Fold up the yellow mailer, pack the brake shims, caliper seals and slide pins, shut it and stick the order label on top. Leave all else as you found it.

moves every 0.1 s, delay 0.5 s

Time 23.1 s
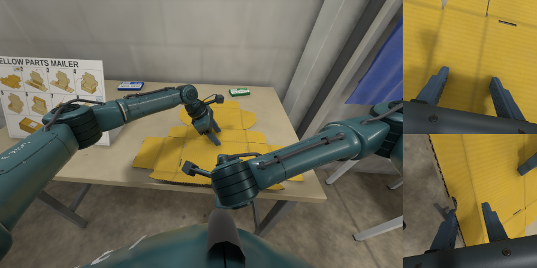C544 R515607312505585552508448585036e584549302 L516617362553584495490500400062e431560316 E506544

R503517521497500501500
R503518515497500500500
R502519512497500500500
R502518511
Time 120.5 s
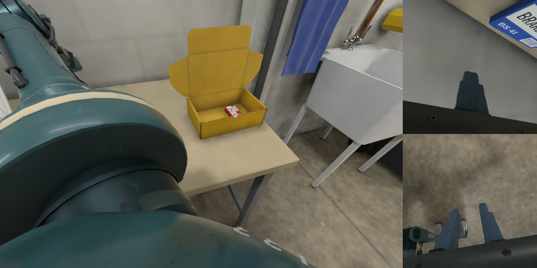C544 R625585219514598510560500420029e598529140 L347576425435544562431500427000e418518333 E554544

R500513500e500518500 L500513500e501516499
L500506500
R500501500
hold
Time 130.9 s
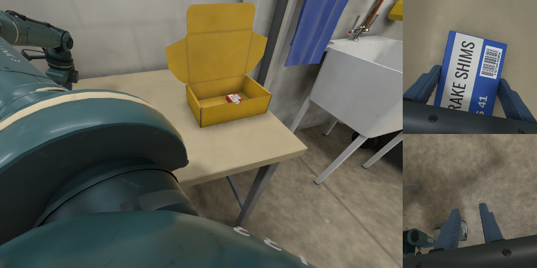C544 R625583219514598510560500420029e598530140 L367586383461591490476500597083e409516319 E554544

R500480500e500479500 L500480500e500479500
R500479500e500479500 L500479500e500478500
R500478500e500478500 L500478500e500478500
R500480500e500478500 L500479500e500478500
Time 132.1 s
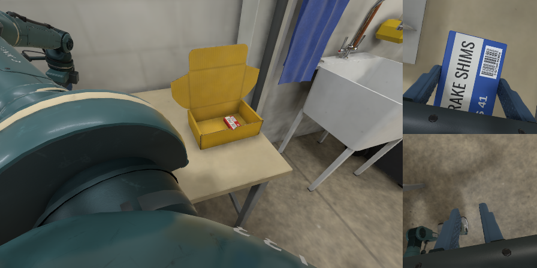C544 R625584219514598510560500420029e598529140 L367586383461591490476500597083e409515319 E554544

L538496480498523496500
L548493473498529495500
L552494472498530494500
L554495472497532494500
L553494471497532494500
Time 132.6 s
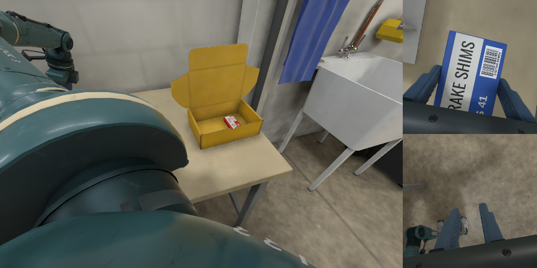C545 R625584219514598510560500420029e598529140 L368586383461592491477500597083e409515319 E554544

L546495474497527494500
L537496480497522495500e488512475
L531497484498519496500e476539477
L531497484498518497500e472557479
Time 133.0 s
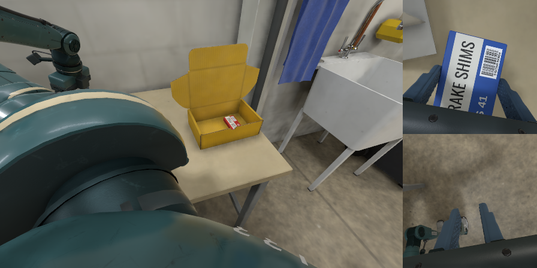C544 R625584219514598510560500420029e598529140 L389584372466594504520504598083e406504303 E554544

L539496479498523496500e477564484
L549495476497529495500e484557490
L554496477497531495500e492536499
L555499483498529495500
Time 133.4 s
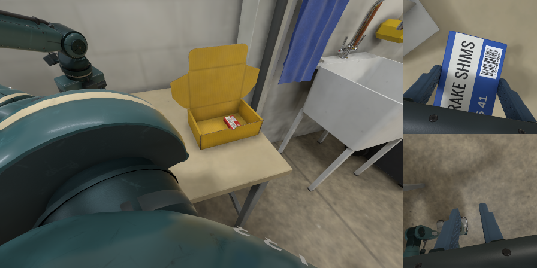C544 R625584219514598510560500420029e598529140 L407582362476597510556505583083e403503289 E554544

L558501491500519498500
L558503500503508500500
L558505507504502501500e512496557
L558506512505501502500e518501567
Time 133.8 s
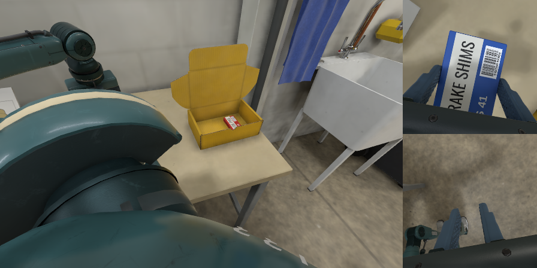C544 R625584219514598510560500420029e598529140 L426581353487598514582502557083e393528281 E554544

L558507515506501502500e526504570
L556507516506501501500e535508567
L557507516505501501500e541515565
L556506516505501502500
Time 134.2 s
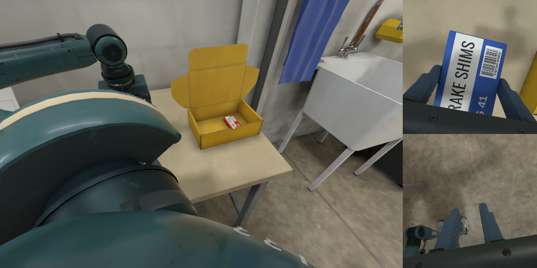C544 R625584219514598510560500420029e598529140 L450582351492598518593500537083e394530292 E554544

L556507515506501502500
L557506516506502502500
L558506516506502501500
L553506514506501501500
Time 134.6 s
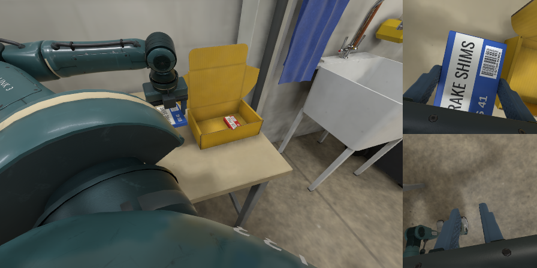C544 R625584219514598510560500420029e598529140 L475585357490596527593500536083e405532321 E554544

L534504508
L511501503
hold
hold
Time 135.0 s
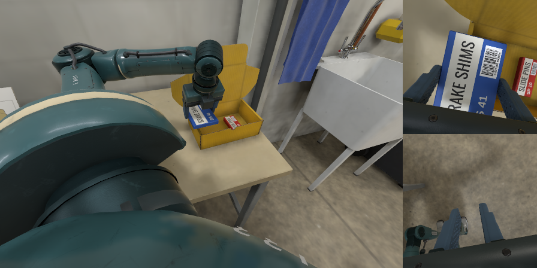C544 R625584219514598510560500420029e598529140 L500588364487593534594500534083e428542345 E554544

L498516507500500500508
L496531514
L496536515
L497534511
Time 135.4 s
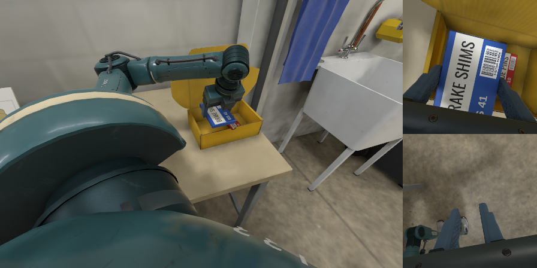C544 R625584219514598510560500420029e598529140 L511589367487591538594500534083e445548353 E554544

L498533507
L499531505
L500526502e502504500
L500520501500500500511e502500501
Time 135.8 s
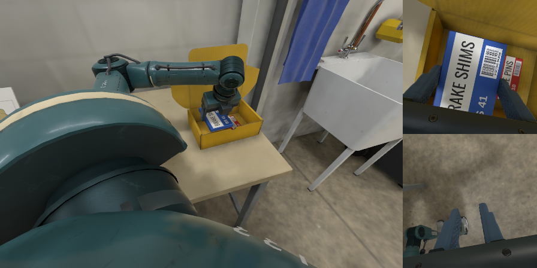C544 R625584219514598510560500420029e598529140 L510598371487591538594500534084e443549352 E554544

L500510500e503499501
Le501501500
hold
L500500500
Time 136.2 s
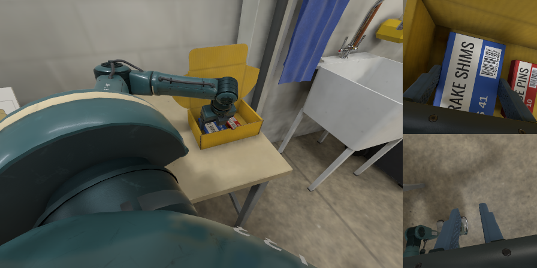C544 R625584219514598510560500420029e598529140 L509612374487591538594500533084e442552351 E554544

hold
hold
L501483496
L503464491
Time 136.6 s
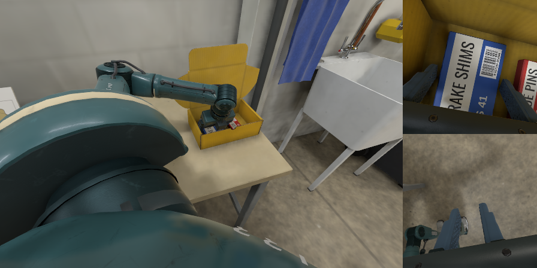C544 R625584219514598510560500420029e598529140 L509616374487591539594500533095e443552351 E554544

L504452488
L502450488
L496458490499501500500
L488470493497502500500
L475483496495504500500
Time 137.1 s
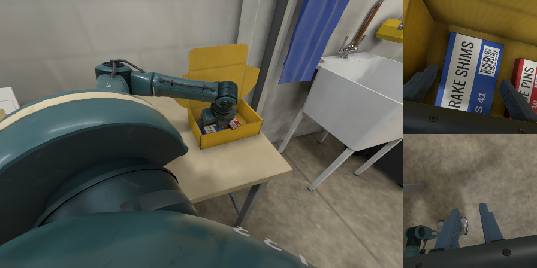C545 R625584219514598510560500420029e598529140 L510611373487591538594500533095e443552351 E554544

L463490497493507499500
L452493497490508499500
L445494497489509499500
L444495498489509498500e450478454
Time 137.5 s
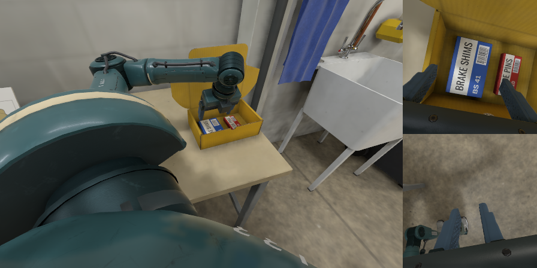C544 R625584219514598510560500420029e598529140 L509592368488592538595499532095e442548352 E554544

L443495498489509498500
L443494499489510498500
L444493500489510499500
L448492506489510499500
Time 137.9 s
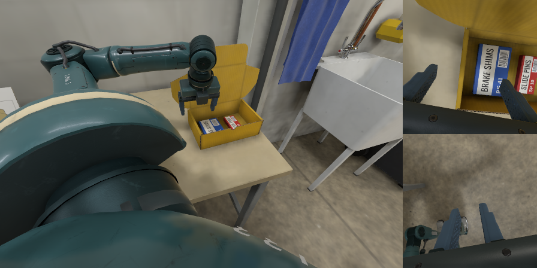C544 R625584219514598510560500420029e598529140 L492587367492596527597502522095e425540343 E554544

L453491515491512498500e491499483
L464488529502517497500e494506490
L474486541513521495500
L484484551519523493500
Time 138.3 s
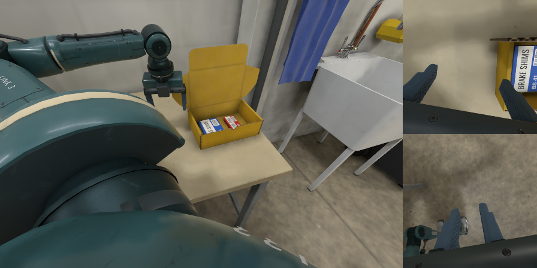C544 R625584219514598511560500420029e598529140 L467585366498599512600501508095e406531322 E554544

L490482558521523493500
L495483561521523493500
L499485559521523493500
L505492556520520493500
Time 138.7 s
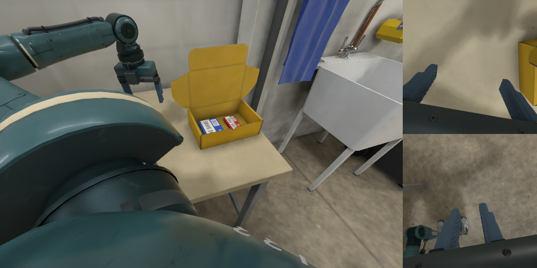C544 R625584219514598510560500420029e598529140 L449580375504600507599497486095e400531312 E554544

L512501552518516494500
L522514547513509495500
L529524542508503495500
L534531537506500495500
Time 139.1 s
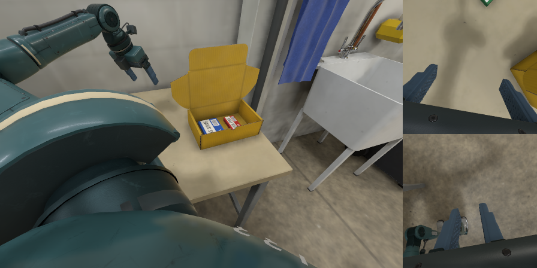C544 R625584219514598510560500420029e598529140 L445573399522593530588494452095e401535314 E554544

L536535533506499496500
L538536531506499496500
L538537531505500496500
L538537531505500496500
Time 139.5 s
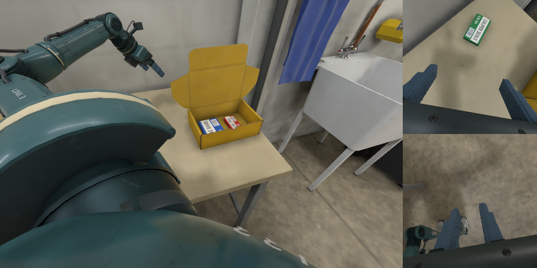C544 R625584219514598510560500420029e598529140 L451576420537582543576499435095e406540324 E554544

L535535529505499496500
L522522518
L509509506
L503502500501500500500
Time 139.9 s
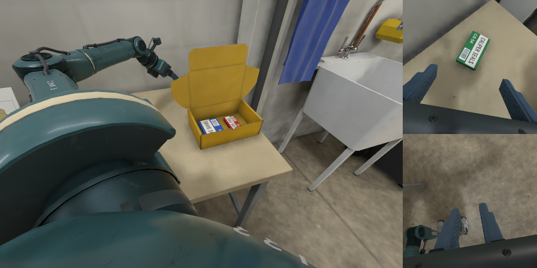C544 R625584219514598510560500420029e598529140 L465591435542576550577500436095e416542335 E554544

L502501499
hold
hold
hold
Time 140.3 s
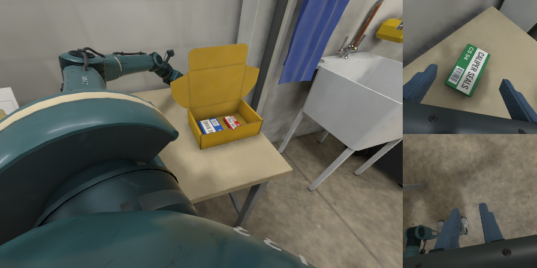C545 R625584219514598510560500420029e598529140 L476602445545571554577500436095e429544345 E554544

L505510506500501499500
L508519511501503499497
L509522513501503499500
L508519511501502500500
L508515509
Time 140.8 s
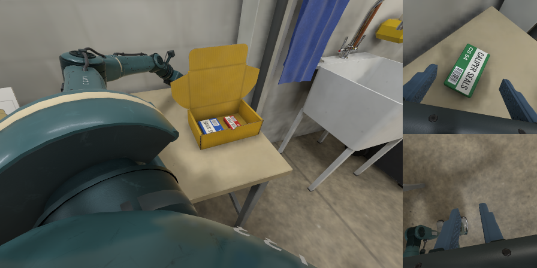C544 R625584219514598510560500420029e598529140 L476603444545571554577500436095e429544346 E554544

L507513509500501500496
L506512508
L506511507
L504506504
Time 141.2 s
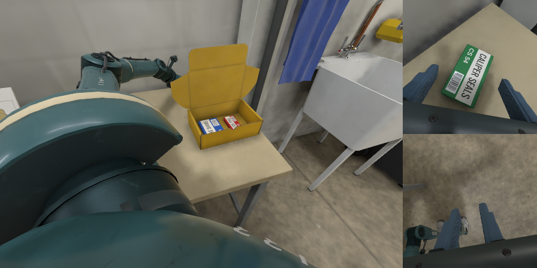C544 R625584219514598510560500420029e598529140 L479610449548570553574500433092e436546349 E554544

hold
hold
L500501501500500500463
hold
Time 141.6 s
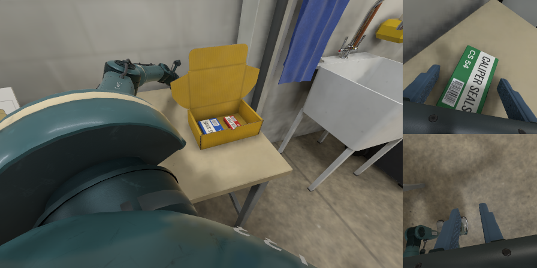C544 R625584219514598510560500420029e598529140 L482616452549570552573500432088e446552353 E554544

hold
hold
L501500499
hold
hold
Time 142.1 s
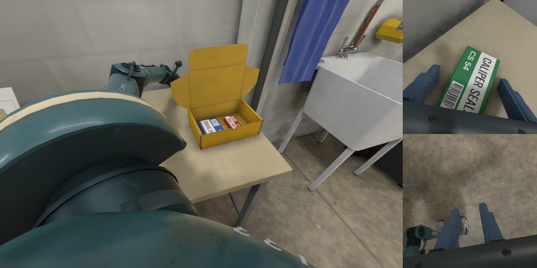C544 R625584219514598510560500420029e598529140 L483617453549570553574500432085e449554353 E554544

L500500500500500500493
hold
hold
hold
